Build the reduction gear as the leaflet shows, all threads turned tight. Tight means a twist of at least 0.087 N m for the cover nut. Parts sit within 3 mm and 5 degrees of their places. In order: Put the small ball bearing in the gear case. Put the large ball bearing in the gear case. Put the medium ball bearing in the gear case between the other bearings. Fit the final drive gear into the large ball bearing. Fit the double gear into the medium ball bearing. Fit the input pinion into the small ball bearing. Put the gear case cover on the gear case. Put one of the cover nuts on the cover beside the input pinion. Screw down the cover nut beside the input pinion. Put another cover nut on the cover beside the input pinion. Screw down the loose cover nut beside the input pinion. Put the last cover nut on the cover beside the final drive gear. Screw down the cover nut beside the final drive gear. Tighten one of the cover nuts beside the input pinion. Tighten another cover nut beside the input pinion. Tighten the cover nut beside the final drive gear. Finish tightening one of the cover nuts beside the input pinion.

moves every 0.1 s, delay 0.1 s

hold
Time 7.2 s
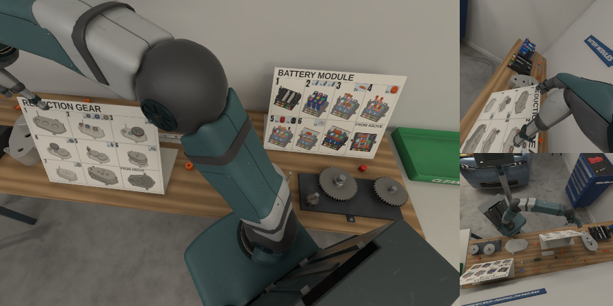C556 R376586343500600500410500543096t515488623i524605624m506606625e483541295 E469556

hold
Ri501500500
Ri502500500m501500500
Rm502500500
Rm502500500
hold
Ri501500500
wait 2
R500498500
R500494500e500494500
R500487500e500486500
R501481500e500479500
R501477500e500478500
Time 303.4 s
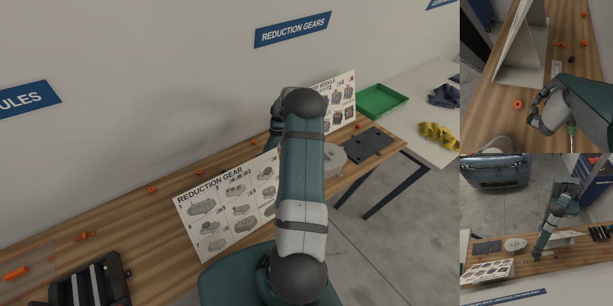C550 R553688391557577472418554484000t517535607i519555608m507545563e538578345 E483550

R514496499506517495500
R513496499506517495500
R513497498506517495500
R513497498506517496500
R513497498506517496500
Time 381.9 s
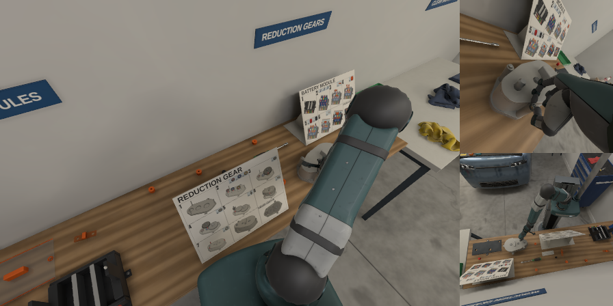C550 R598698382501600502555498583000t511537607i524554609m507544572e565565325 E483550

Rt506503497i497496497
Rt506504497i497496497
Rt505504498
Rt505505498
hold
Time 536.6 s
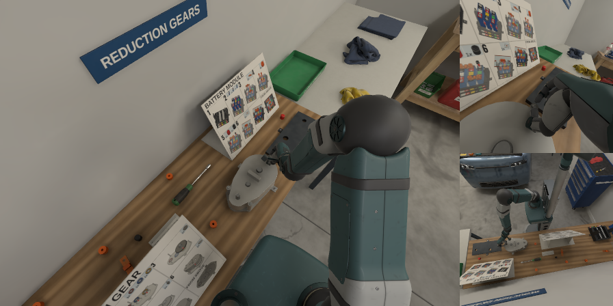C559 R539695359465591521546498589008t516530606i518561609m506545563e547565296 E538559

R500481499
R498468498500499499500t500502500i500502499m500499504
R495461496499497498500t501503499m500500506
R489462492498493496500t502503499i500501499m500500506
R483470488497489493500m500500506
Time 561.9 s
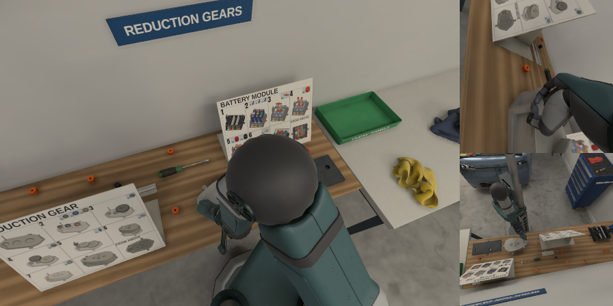C559 R479695300510597522413497549000t518535606i519556608m506544565e507556272 E538559

R501501500496506502500t502517490i504483488
R501501501494509504500
R501501501493510504500t502518489i504482487m500501499
R501501501494511505500
R501501501494511505500
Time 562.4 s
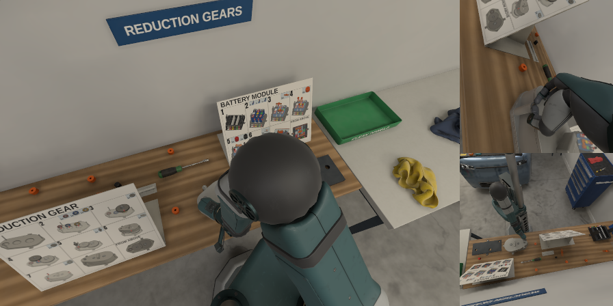C559 R479695300507599513420498560001t517535607i519556608m506545564e508555272 E538559

R501501501494511505500
R501501501494511505500
R502501501495510505500
R502501501495510505500
R502501500495511506500
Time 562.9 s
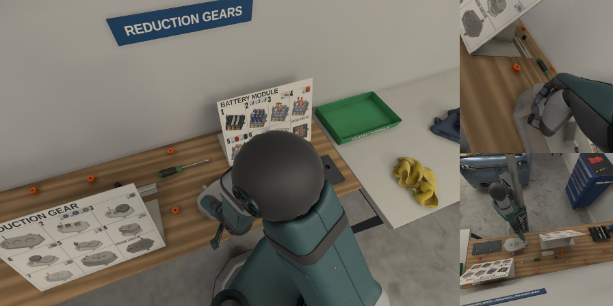C559 R479695300499600503433498574001t516535607i519556608m506545564e509555273 E538559

R502501500495511506500
R502501500495511506500
R502501500496511506500
R502501500496510507500
R502502500496510507500t505519489i504481486m500500499
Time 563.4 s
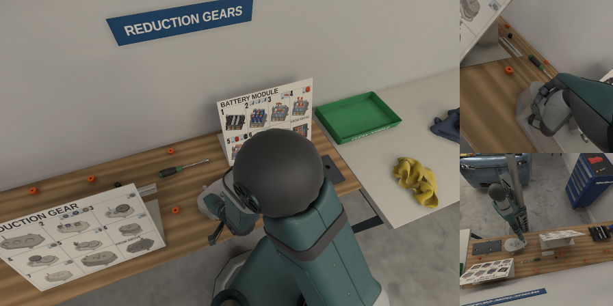C559 R479695300488599496448498585000t515535606i519556608m506545564e509556274 E538559

R501502500497508506500
R501501500498504503500
hold
hold
R500500500500500500500
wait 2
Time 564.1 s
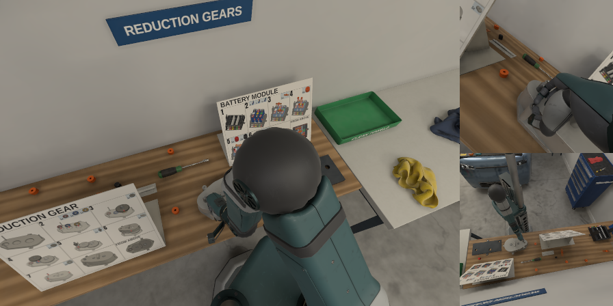C559 R480695300481598493457498590000t516535607i519555608m506545563e509557275 E538559

hold
Rt504516491i503485489
Rt502507497i501493496
Rt500499500i500501500
Rt500497500i500503500
Rt500495501i500505500
Rt500496500
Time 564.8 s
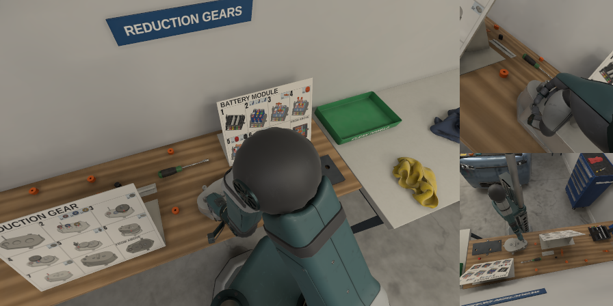C559 R479695300481598493457498590003t516534607i519557608m506545563e509557275 E538559

Rt501499500i499504500m500499505
hold
Rt501501500i499503500m500499505
hold
hold
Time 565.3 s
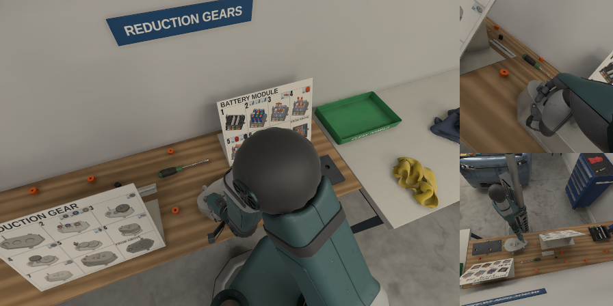C559 R480695300481598494456498590006t517532607i518561608m506544568e509557275 E538559

hold
R500492500i500502500
R501482501
R504471505500501499500i500501500m500500501
R508466510501501498500i500499500m500500503
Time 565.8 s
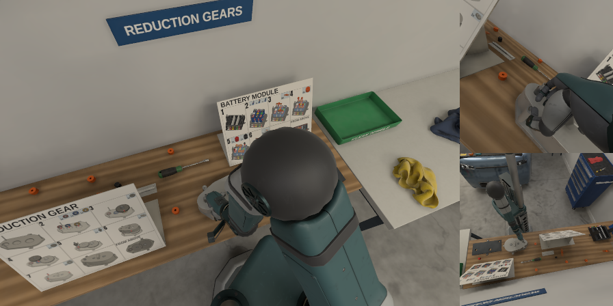C559 R480690300481598494457498590007t517532607i518563608m506544568e511554272 E538559

R514468519502502497500t501500500m500500505
R520475528502504496500
R525486536502505495500
R530495539503504494500m500500502
R535499537504504494500
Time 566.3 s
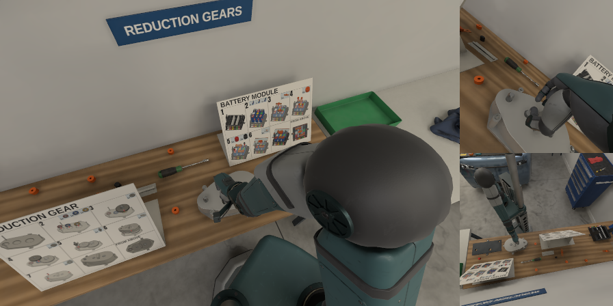C559 R489678314487599498462497592007t518532607i518563608m506544573e524543265 E538559

R540500533503504494500
R545500526503504493500
R548500520502504493500
R550503514502504493500
R549506509502504493500
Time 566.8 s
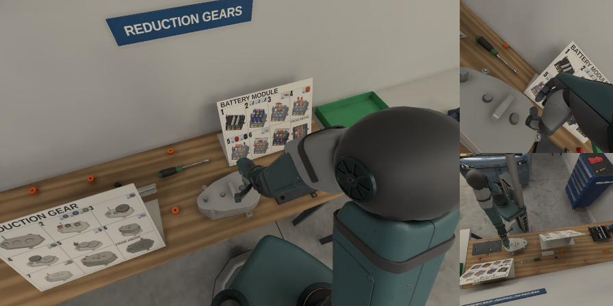C559 R511678327499600503468497595006t518532607i518563608m506544574e533544270 E538559

R542514506501504494500
R533520505501503496500
R520522503501502497500
R510518501
R505510500
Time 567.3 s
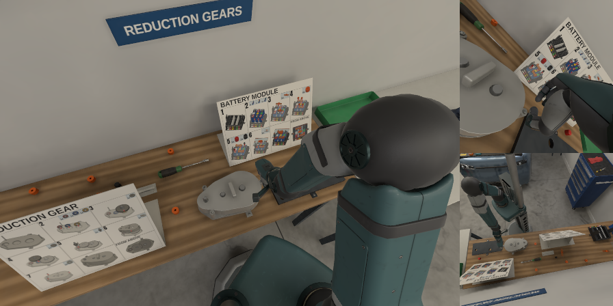C559 R527686330507600504473498596006t518532607i518562608m506544574e539548278 E538559

R502504500
hold
hold
hold
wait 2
R500502500501496497500
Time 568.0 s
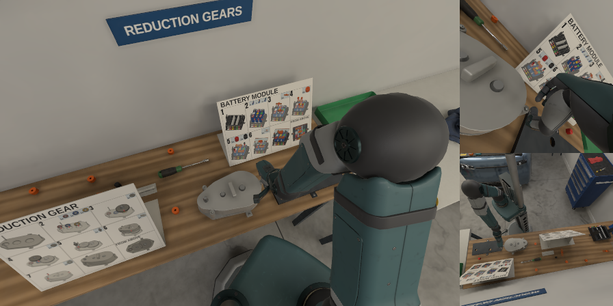C559 R528688330507600505473497596006t518532607i518562608m506544574e539550281 E538559

R499504500502492495500
R499506500503490493500
R499507500503490493500
R499508500503490493500
R499508500502491494500
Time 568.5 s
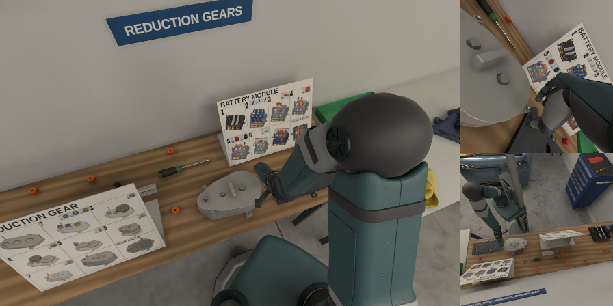C559 R528691330516598510459497591006t518532607i518562608m506544574e538552283 E538559

R500508500502494496500
R500508500
R500507500
R500505500500500500500
hold
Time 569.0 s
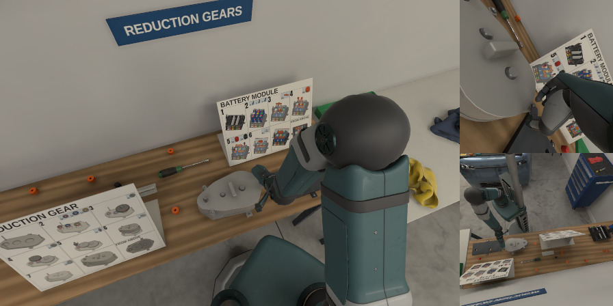C559 R528695331520597514452497588006t518532607i518562608m506544574e536556287 E538559

hold
hold
Rt500505500i501495500
hold
Ri501495500
Rt500499500i500495500
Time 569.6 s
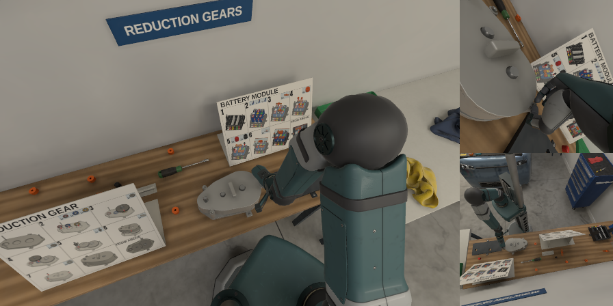C559 R528695331520597514452497588001t518535607i519558608m506544574e536557288 E538559

Rt500497499i500495500
Rt500500498i500497498
Rt500502498m500500498
Rt501504499i501497498
Ri501496498m500500497
Rt501504499i501495498
Ri501494497m500500498
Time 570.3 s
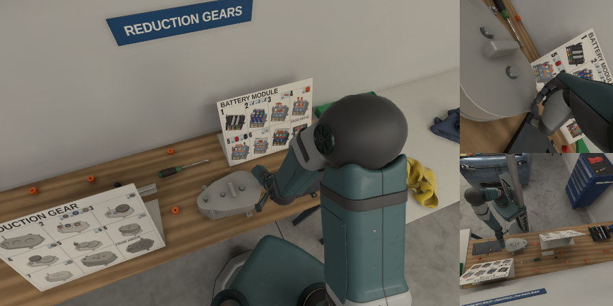C559 R528695331520597514452497588000t518535606i519556608m506544572e536556287 E538559

Rt500505498m500500498
Rt500506497i501493497
Ri501493496m500500498
Rt500507497i501492496
hold
Rt501508496i502491495m500500499
hold
Rt501509495i502490494m500500499
hold
Rt501511494i502489493m500500499
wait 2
Rt502512493i503488492m500500499
hold
Rt502513493i503487492m500500499
hold
Rt502514492i503486491m500501499
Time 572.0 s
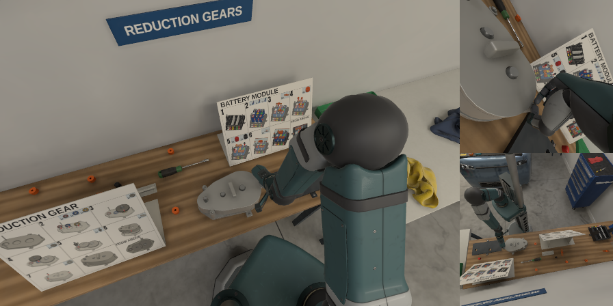C559 R528695331520597514452497588000t518535606i519556608m507544566e536556287 E538559

hold
Rt502516491i503485490m500500498
hold
Rt502516490i503484489m500500499
hold
Rt502517489i503483488m500501499
hold
R500501500499502502500t502518489i503482488
R501501500497506504500
R501501500497510507500
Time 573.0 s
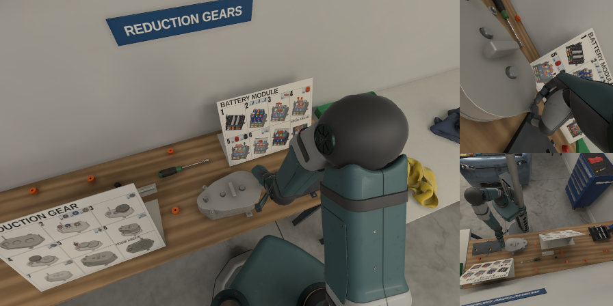C559 R528695331520597513453497588000t518536606i519556608m507545563e536556287 E538559

R501501500497511508500
R501501500497511508500
R502501500497511508500
R502501499498511508500
R502501499498511508500
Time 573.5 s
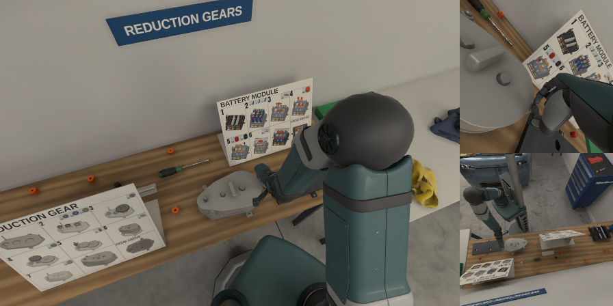C559 R527695331508600505471498596000t517536607i519556608m507545563e538556287 E538559

R502501499498511508500
R502501499498512508500
R502501499499512508500
R502502499500512508500t504518488m500500499
R502502499500511508500
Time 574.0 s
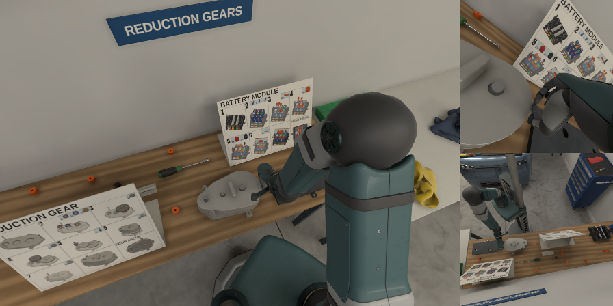C559 R527695330495600502491498600000t516536607i519556608m507545563e539556287 E538559

R502502499500511508500
R502502499500511509500
R502502498500512509500
R502502498501511509500t506519487i503482488
R502502498501511509500
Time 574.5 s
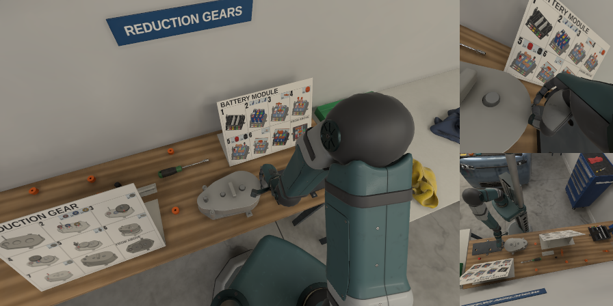C559 R527695330481598505510497599000t515535607i520556608m507545562e539557289 E538559

R502502498501509507500
hold
hold
hold
R500499500500500500500
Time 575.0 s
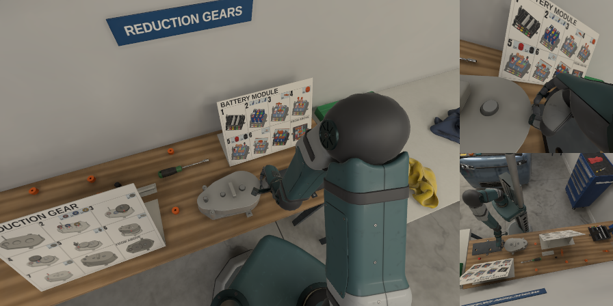C559 R527695330472596509522497598000t515536607i519556609m507545562e540558290 E538559

hold
hold
hold
Rt504512493i502488493
Rt501502499i501498499
Rt500498500i500502500
